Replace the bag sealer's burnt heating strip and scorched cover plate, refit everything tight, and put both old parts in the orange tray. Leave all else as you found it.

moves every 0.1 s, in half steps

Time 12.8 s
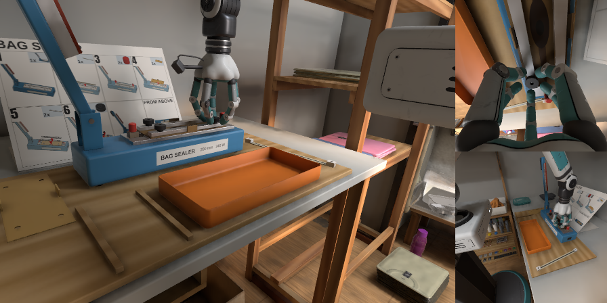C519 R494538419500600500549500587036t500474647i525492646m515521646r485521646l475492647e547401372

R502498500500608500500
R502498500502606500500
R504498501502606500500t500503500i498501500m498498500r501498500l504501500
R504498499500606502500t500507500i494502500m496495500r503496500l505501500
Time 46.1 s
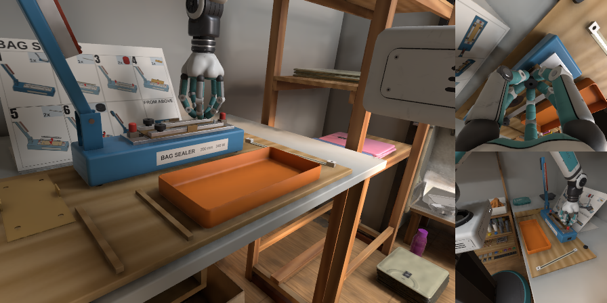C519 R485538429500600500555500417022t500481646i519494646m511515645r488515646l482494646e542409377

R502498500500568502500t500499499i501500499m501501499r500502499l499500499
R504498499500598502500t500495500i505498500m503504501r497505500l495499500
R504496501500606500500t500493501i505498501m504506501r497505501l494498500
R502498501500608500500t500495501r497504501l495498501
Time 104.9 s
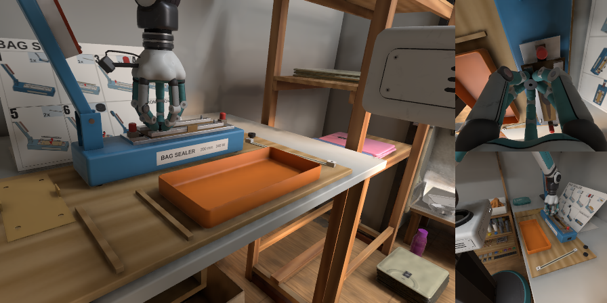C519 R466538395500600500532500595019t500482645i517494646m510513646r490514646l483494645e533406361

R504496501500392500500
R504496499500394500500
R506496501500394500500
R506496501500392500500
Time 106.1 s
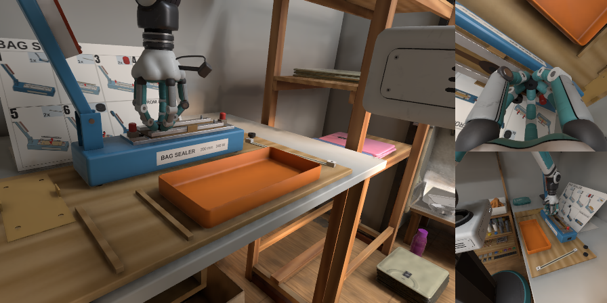C519 R466538394500600500411500454019t500483645i517494646m510514646r490514646l483494645e533406361

R504496501500392500500
R505496503500392500500m493491494l512502494
R505496503500394500500
R504496501500394502500
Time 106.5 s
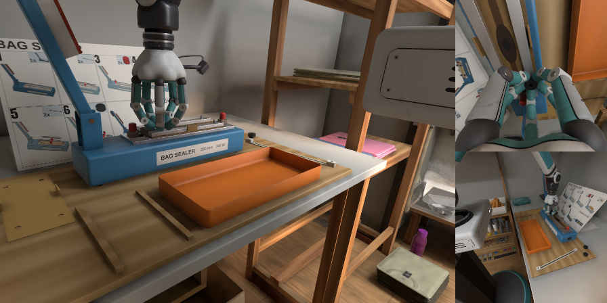C519 R466538394500600500470500405019t500483645i516494645m509514646r489514646l483494645e533406361

R502496501500392502500
R502496501502392500500
R502498501502394500500
R502498501500394500500
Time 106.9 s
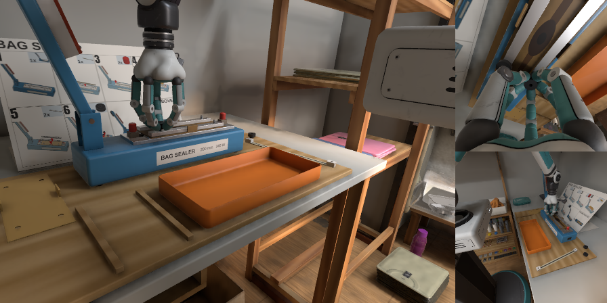C519 R466538395500600500546500411019t500483645i516494645m509514646r489514646l483494646e533406361

R504498501500412500500
R504498501500454500500
hold
hold
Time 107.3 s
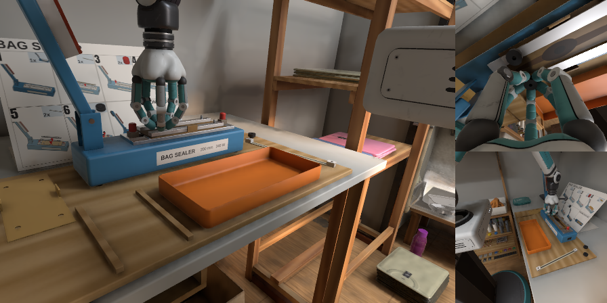C519 R466538395500600500577500437019t500483645i516494645m509514646r489514646l483494646e533406361

R502488500
R504478501500508502500i487504493r509489492l513502493
R515468511500524502500
R530464522500544500500t500505497i492503496m497495497r507493495l509500496
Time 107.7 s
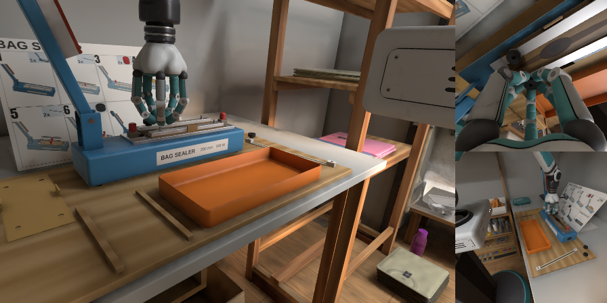C519 R467534396499600500572501431018t500482645i516494645m509513646r489514646l483494646e536404360

R548468538500566500500
R567476554500586500500t500506497i490503495m496495497r507492495
R582488566500598500500t500508496i489503494m495494496r507491494l511502494
R588496573500602500500t500509496i487504493m494493495r508490493l512502494
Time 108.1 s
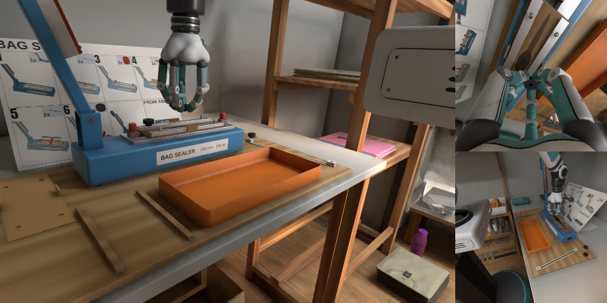C519 R479529407499600500521500402019t500482645i517494646m510513646r490514646l483493646e544399364

R592502574500604498500t500509495i486504492m494492494r508489492l513503493
R593500576500604498500
R591500577500604500500m494492495r508489493
R590502575502604500500l513502493
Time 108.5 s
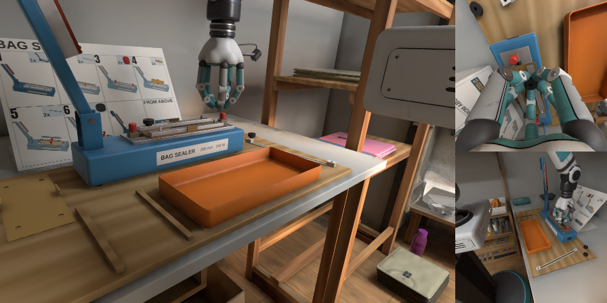C519 R498530423499600500447499415018t500482645i516494645m510513645r490514645l483494646e552397371

R592502574501604498500
R592500574500606498500
R593500576500606500500
R590502575502604500500
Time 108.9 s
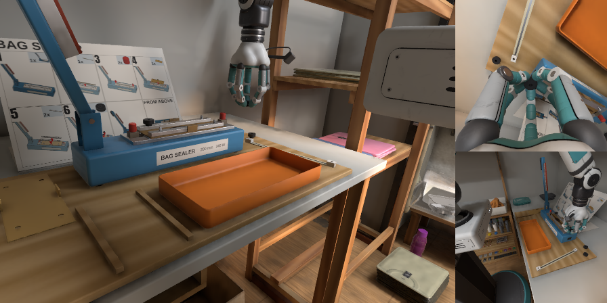C519 R517530440500600500403500477019t500482645i516494645m510513645r489514645l483494645e560398378

R583512568502604500500
R570528559500604500500
R551552541500604498500
R533574525501600498500
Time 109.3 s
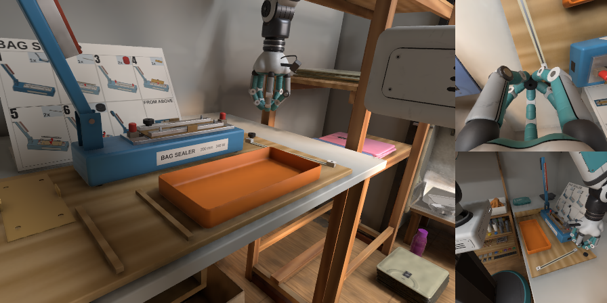C519 R532537453500600499414500551019t500482645i516494645m510513645r489514645l483494645e564403387

R515586511502588500500
R507586502502572500500
R501572498502550500500
R501552498500528500500
